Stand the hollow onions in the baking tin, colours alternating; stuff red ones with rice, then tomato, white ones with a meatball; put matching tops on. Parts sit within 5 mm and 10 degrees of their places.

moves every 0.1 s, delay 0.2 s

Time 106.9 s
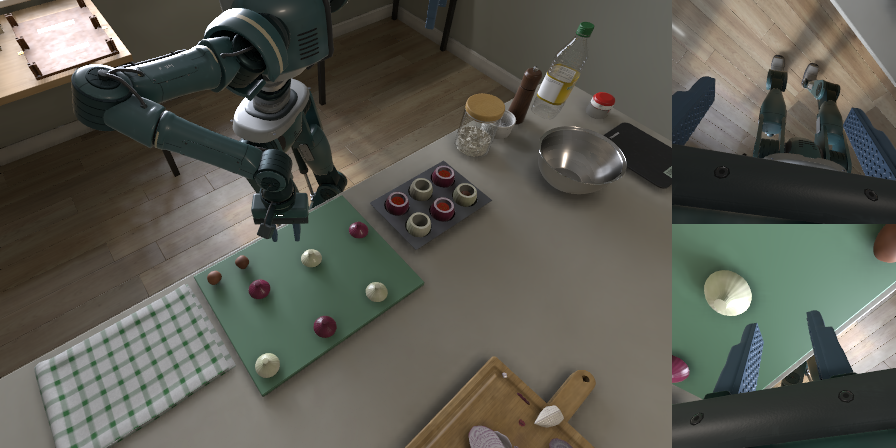C554 R467693380500600500400500499039e403606394 L564632509500600499459499409110e561592583

R457506483500497500500
R468507488500497500500
R479508492500497500500
R490506496
hold
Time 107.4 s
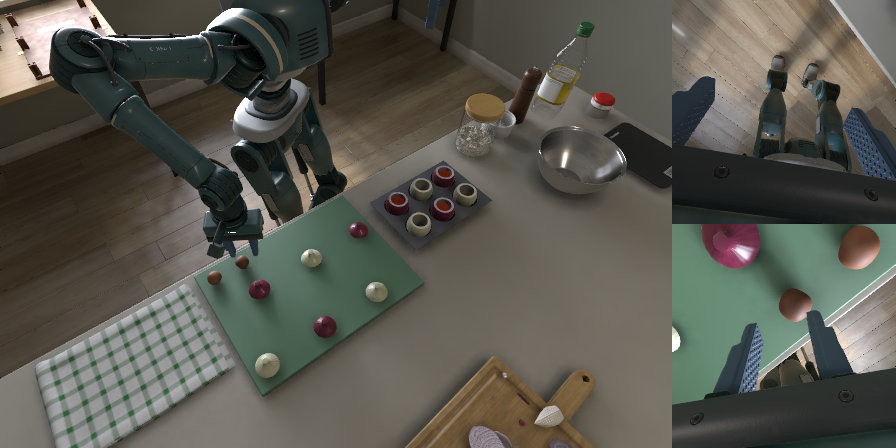C554 R446696373501600500400501494039e395597406 L564632509500600499459499409110e561592583

hold
hold
R499505499
R498510498
R499516498
R500519499
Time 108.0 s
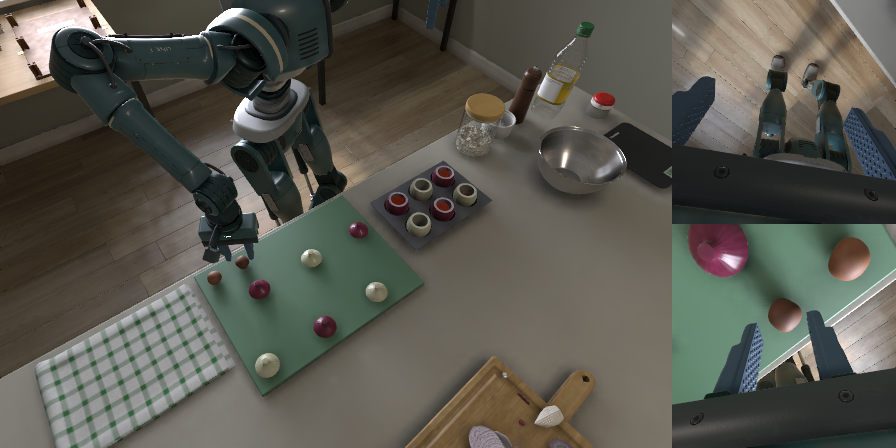C554 R443698372500600500400500493039e394597407 L564632509500600499459499409110e561592583

R500517500
R500512500
R500507500
hold
hold
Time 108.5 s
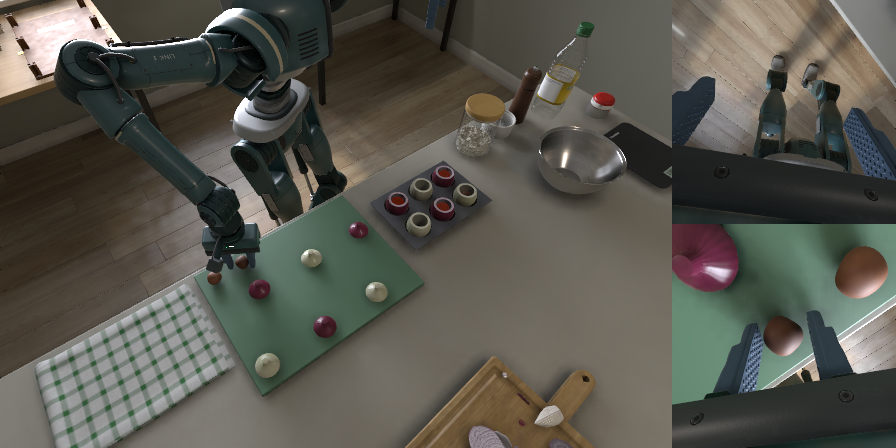C554 R443706371500600500400500493039e397600402 L564632508500600499459499409110e561592583

R500499500500500500494
hold
R500500500
hold
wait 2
R500500500500500500497
